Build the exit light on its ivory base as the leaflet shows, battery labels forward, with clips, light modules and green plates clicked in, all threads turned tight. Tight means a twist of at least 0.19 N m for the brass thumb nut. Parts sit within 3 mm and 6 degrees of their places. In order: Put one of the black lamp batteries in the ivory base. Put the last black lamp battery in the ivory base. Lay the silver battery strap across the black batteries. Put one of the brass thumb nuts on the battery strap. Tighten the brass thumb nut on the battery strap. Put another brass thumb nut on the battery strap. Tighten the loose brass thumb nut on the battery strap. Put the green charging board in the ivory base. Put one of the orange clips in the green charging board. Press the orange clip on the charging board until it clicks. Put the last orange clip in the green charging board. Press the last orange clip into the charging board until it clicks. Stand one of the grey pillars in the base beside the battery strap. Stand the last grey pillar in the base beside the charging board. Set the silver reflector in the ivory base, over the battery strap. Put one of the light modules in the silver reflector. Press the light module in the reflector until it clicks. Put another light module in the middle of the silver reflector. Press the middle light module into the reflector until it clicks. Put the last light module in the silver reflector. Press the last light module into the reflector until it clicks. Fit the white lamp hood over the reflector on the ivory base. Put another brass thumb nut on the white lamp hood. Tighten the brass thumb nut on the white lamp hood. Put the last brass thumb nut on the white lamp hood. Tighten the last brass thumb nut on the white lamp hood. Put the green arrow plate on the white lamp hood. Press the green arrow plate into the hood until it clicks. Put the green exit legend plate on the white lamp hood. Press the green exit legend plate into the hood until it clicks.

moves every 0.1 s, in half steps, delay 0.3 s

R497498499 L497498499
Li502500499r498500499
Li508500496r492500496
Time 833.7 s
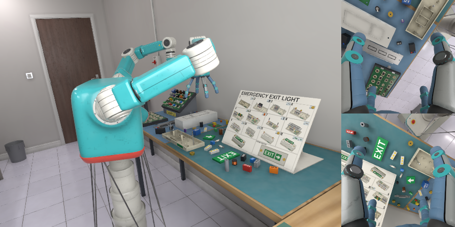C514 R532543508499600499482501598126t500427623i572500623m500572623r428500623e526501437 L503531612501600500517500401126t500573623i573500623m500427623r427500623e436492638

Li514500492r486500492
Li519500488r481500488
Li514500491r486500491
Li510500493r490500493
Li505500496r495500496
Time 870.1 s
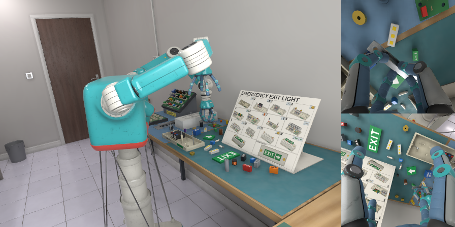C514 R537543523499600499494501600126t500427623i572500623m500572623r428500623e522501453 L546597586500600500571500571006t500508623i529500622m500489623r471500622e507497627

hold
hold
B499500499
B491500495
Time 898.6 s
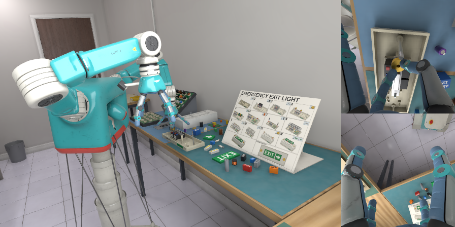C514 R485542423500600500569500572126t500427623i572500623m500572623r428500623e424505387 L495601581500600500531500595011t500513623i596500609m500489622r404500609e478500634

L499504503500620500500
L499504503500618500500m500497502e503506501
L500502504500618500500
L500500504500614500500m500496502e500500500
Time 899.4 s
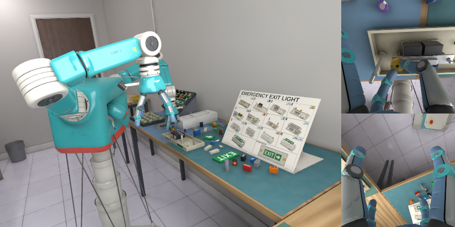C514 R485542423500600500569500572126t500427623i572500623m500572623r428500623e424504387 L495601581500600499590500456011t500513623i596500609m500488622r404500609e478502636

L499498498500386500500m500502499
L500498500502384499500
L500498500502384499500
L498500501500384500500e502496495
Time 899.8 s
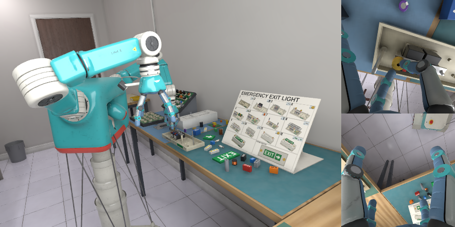C514 R485542423500600500569500572126t500427623i572500623m500572623r428500623e424504387 L494600582500600500600500509014t500513623i596500609m500485624r404500609e477500636

L498504501500386500500
L499506498501388497500
L498508501500452500500
L498506501500546500500e503504496
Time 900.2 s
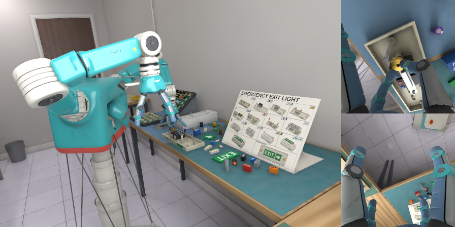C514 R485542423500600500569500572126t500427623i572500623m500572623r428500623e424504387 L495600582500600500558500582013t500513623i596500609m500487623r404500609e478500635

L499506503500600500500
L499504503500614500500
L499504503500618500500m500499502e503506501
L499506503500618500500m500498502
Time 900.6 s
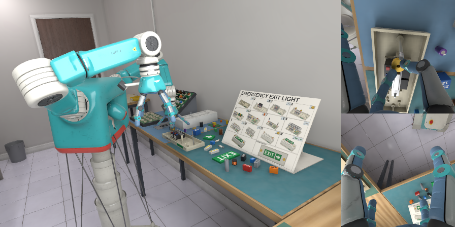C514 R485542423500600500569500572126t500427623i572500623m500572623r428500623e424505387 L495601581500600500531500595011t500513623i596500609m500488622r404500609e478500634

L499506503501618502500
L500504504501618502500e504506498
L500504504500618500500
L500500504499614498500m500497503
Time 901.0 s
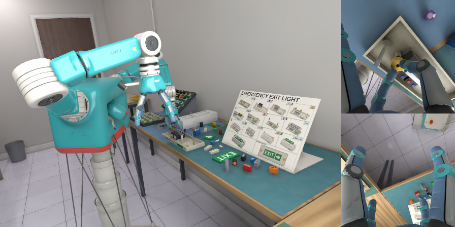C514 R485542423500600500569500572126t500427623i572500623m500572623r428500623e424504387 L494601581500600499592500539010t500513623i596500609m500489622r404500609e478501635

L500494504500550500500e496496502
L502488504502458499500m500496502
L500490500502402499500
L497494499499386498500m500500499e499496498
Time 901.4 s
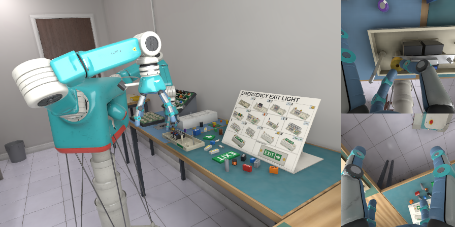C514 R485542423500600500569500572126t500427623i572500623m500572623r428500623e424504387 L494601581500600500590500456011t500513623i596500609m500489623r404500609e478501635

L498498501499386498500
L500498500500386500500m500502499e501494493
L497500499500384500500
L497500499502384499500
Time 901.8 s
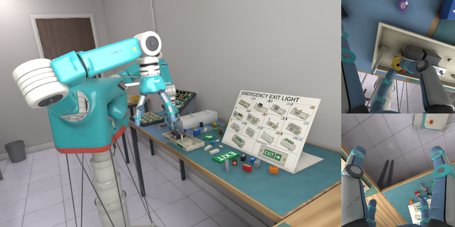C514 R485542423500600500569500572126t500427623i572500623m500572623r428500623e424505387 L495600582500600500600500509014t500513623i596500609m500485624r404500609e477500635

L498502501502384499500e505498491
L500506500500388500500
L500506500500454500500
L498506501500546500500e504504498
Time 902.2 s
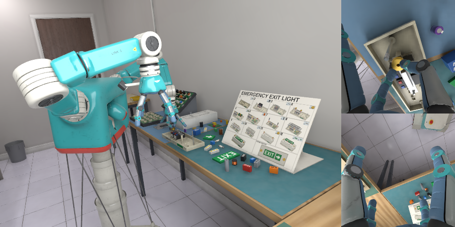C514 R485542423500600500569500572126t500427623i572500623m500572623r428500623e425505387 L494600582500600500558500582012t500513623i596500609m500487624r404500609e478499634

L499506503500600500500
L497506504501614502500m500498501
L497506504501616502500e503506501
L498506505500618500500m500497502
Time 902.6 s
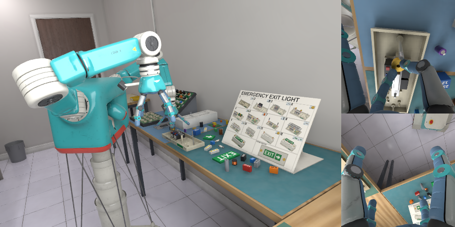C514 R485542423500600500569500572126t500427623i572500623m500572623r428500623e424504387 L495601581500600500531500595011t500513623i596500609m500489622r404500609e478499633

L499506503500618500500m500497502
L500506504500620500500e503506501
L500504504500620500500m500496503
L499500503500614500500
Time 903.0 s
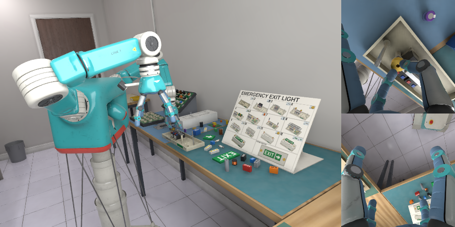C514 R485542423500600500569500572126t500427623i572500623m500572623r428500623e424505387 L494601581500600499596500530010t500513623i596500609m500489622r404500609e478500634

L501494502500548500500
L502488504502456499500m500496502e496490497
L499488503502402499500e497486495
L497494499500388500500m500500499e500492496
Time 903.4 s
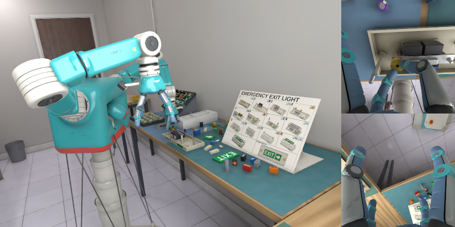C514 R485542423500600500569500572126t500427623i572500623m500572623r428500623e424504387 L494601581500600500590500456011t500513623i596500609m500488623r404500609e478501635

L497500499500384500500m500502499
L500500500502386499500m500502499
L500498500502386499500e501494493
L498500501499384498500
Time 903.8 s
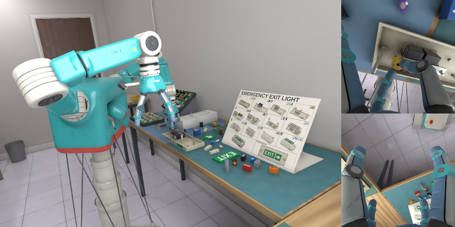C514 R485542423500600500569500572126t500427623i572500623m500572623r428500623e424504387 L494600582500600500598500520014t500513623i596500609m500486624r404500609e478499634

L498502501499386498500
L498506501500388500500e505498491
L500506500501452502500
L500506500500546500500
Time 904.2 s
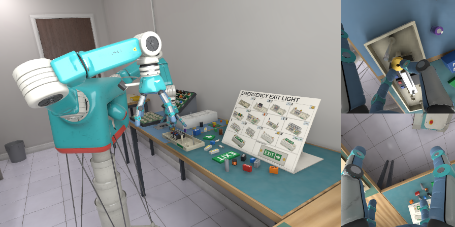C514 R485542423500600500569500572126t500427623i572500623m500572623r428500623e424505387 L495600582500600500557500582013t500513623i596500609m500487623r404500609e478498633

L501506502500600500500
L497506504500616500500e504506498
L497506504500618500500
L499506503502618499500m500497502
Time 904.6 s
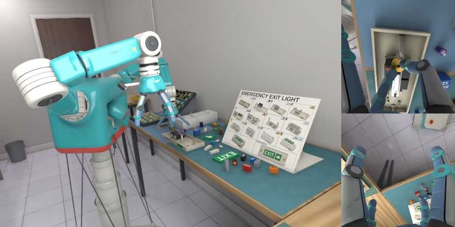C514 R485542423500600500569500572126t500427623i572500623m500572623r428500623e424504387 L495601581500600499531501595010t500513623i596500609m500489622r404500609e478498633

L499506503500616500500
L499506503501616502500e504506498
L499506503500618500500
L499506503500616500500m500496503
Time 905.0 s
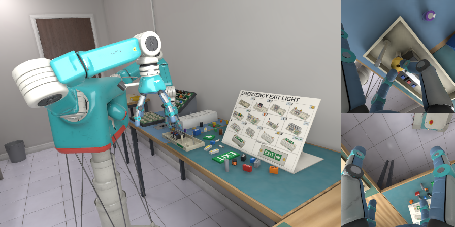C514 R485542423500600500569500572126t500427623i572500623m500572623r428500623e424504387 L495601581500600500592500539010t500513623i596500609m500489622r404500609e478499633

L502506504500584500500
L501506502500538500500t500500501
L501506502m500495503
hold
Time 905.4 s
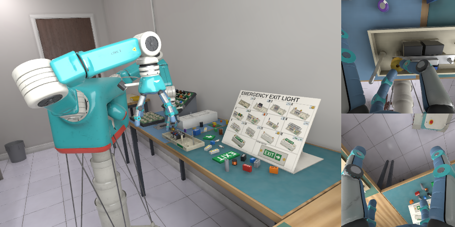C514 R485542423500600500569500572126t500427623i572500623m500572623r428500623e424505387 L494601581500600500590500456010t500513623i596500609m500489622r404500609e478500634

Lm500495503
L502498504500468500500t500501500e500494496
L502488504502420499500m500495503
L501486502502394499500m500495503
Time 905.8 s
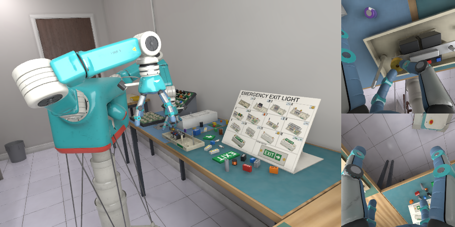C514 R485542423500600500569500572126t500427623i572500623m500572623r428500623e424504387 L494601581500600500582500442010t500512623i596500609m500488622r404500609e478501634

L498492501499386498500m500500499e497492495
L498498501499384498500m500503498
L500498500500384500500e501510506
L500498500500386500500
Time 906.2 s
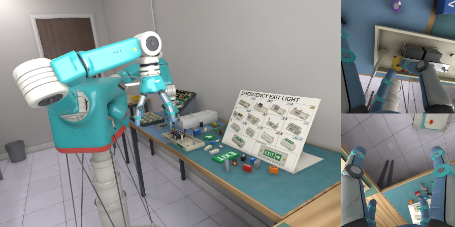C514 R485542423500600500569500572126t500427623i572500623m500572623r428500623e424504387 L495600582500600500600500509015t500513623i596500609m500484625r404500609e477498634

L498500501502384499500
L497504499502384499500
L497506499500388500500
L498506501500454500500
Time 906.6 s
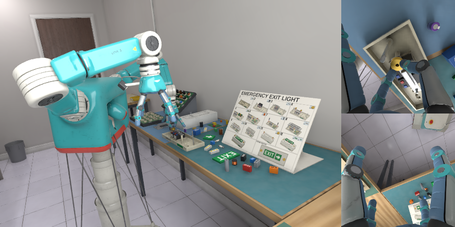C514 R485542423500600500569500572126t500427623i572500623m500572623r428500623e424504387 L495600582500600500566500575013t500513623i596500609m500487623r404500609e477499635

L501506502500546500500
L501506502500600500500e504506498
L497506504500614500500
L495504504501616502500
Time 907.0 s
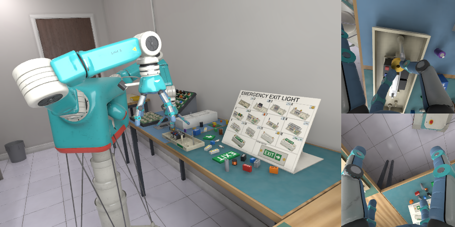C514 R485542423500600500569500572126t500427623i572500623m500572623r428500623e424504387 L495601582500600500522500597012t500513623i596500609m500488623r404500609e478500634

L496504506501618502500e502504499
L497504504500618500500m500498502
L499504503500618500500
L499502503500618500500m500497502e502504499
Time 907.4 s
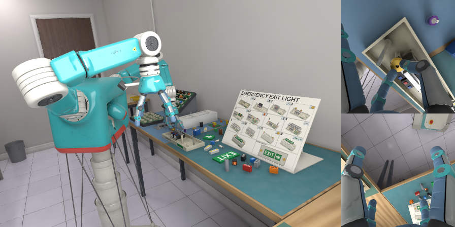C514 R485542423500600500569500572126t500427623i572500623m500572623r428500623e424504387 L495601582500600499592500539010t500512623i596500609m500489622r404500609e478501635

L500500504500614500500
L500494504502550499500m500496502
L500486504502458499500
L498488501500404500500m500498501e496490497
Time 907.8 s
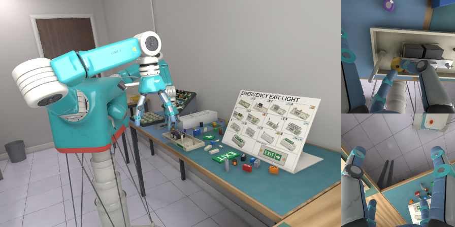C514 R485542423500600500569500572126t500427623i572500623m500572623r428500623e424504387 L495601582500600500590500456010t500513623i596500609m500489622r404500609e478501635

L499494498500388500500m500501500e500494496
L499498498502384499500m500501499
L498498501502384499500e501494493
L498500501500384500500
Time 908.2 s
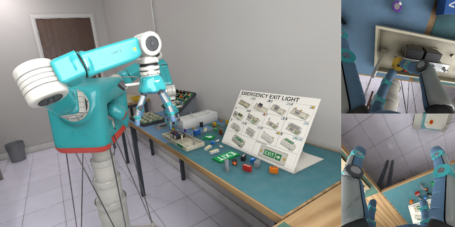C514 R485542423500600500569500572126t500427623i572500623m500572623r428500623e424504387 L495600582500600500600500498013t500513623i596500609m500486624r404500609e477500636

L499500498499384498500
L498504501500386500500e504498494
L498506501500388500500
L500506500502452499500
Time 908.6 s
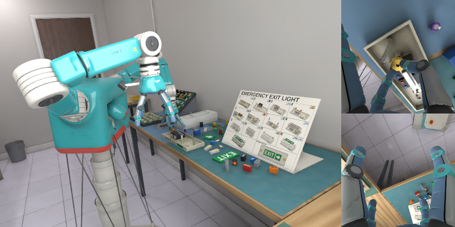C514 R485542423500600500569500572126t500427623i572500623m500572623r428500623e425505387 L495600582500600500566500575012t500513623i596500609m500487623r404500609e477499635

L498506501500546500500
L499506503500600500500e503506501
L497504504500614500500
L497504504501618502500m500499502
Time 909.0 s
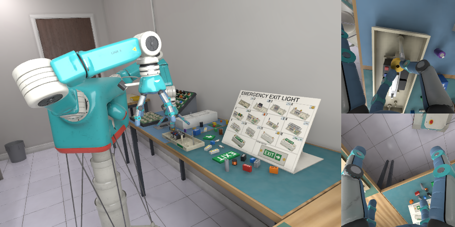C514 R485542423500600500569500572126t500427623i572500623m500572623r428500623e424504387 L495601582500600500522500597011t500513623i596500609m500488622r404500609e478499634

L497504504501618502500e503508501
L497504504500618500500
L500504504500618500500m500498502e502504499
L500502504500618500500
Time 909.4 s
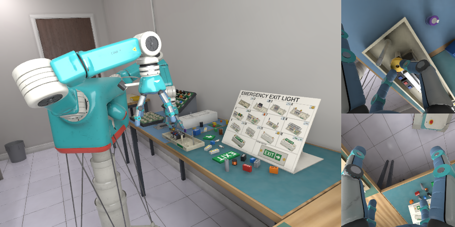C514 R485542423500600500569500572126t500427623i572500623m500572623r428500623e424504387 L495601581500600500587500549011t500513623i596500609m500488622r404500609e478501634

L500500504500614500500
L500494504500550500500m500497502
L501488502502456499500e496486497
L500488500502402499500m500498501e497486495
